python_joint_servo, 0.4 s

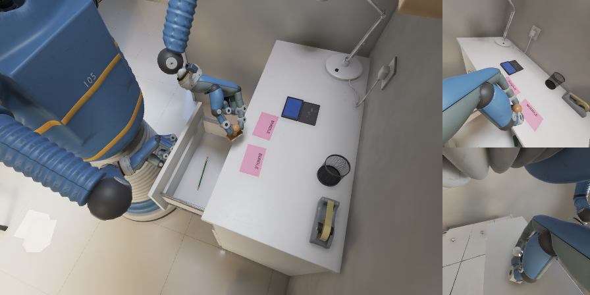R joints 71 6 15 116 -57 100 -89, 391 9 73, 82 30 -49, 0 85 53, 12, tips 30 47 176, 32 99 179, 11 72 102, -19 69 90. L joints 121 16 40 130 43 66 31, 636 86 320, 52 -53 -68, -48 -83 28, 12, tips 27 -46 198, 29 -97 200, 11 -72 101, -18 -69 91. Torso joints 260. Camera 812 -386 1057, -23 44 -87, 93 37 -6
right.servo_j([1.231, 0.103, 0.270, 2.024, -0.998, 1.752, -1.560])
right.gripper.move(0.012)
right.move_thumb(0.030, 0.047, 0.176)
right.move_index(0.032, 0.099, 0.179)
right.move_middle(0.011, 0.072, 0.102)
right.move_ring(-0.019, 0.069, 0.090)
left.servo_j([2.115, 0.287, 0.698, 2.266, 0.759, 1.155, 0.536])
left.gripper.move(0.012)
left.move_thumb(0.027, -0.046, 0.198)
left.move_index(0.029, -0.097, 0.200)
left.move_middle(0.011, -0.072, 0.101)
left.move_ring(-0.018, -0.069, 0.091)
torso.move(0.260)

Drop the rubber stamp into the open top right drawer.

right.servo_j([1.233, 0.102, 0.266, 2.038, -1.002, 1.751, -1.565])
right.gripper.move(0.000)
right.move_thumb(0.031, 0.066, 0.169)
right.move_index(0.035, 0.081, 0.169)
right.move_middle(0.011, 0.072, 0.101)
left.servo_j([2.118, 0.288, 0.703, 2.291, 0.770, 1.152, 0.539])
left.gripper.move(0.000)
left.move_thumb(0.027, -0.055, 0.196)
left.move_index(0.030, -0.088, 0.197)
left.move_ring(-0.018, -0.068, 0.091)
